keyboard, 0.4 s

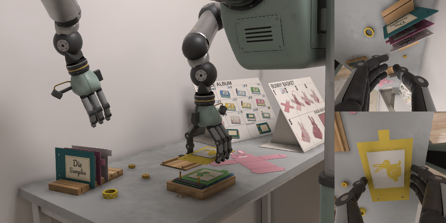R 106 279 1058, 2 100 4, 76 1 -66, 98, tips 0 -62 145, 23 53 146, 0 53 147, -23 53 146. L -210 160 1064, 23 93 27, -48 -13 87, 10, tips 0 15 144, 23 -12 146, 0 -13 146, -23 -13 146. Base. Camera 376, -1 14 99, 100 4 0

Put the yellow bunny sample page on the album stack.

R> d4 f14 w1 e1 l1 x15 L> a11 f10 w10 i4 e26 j21 x1
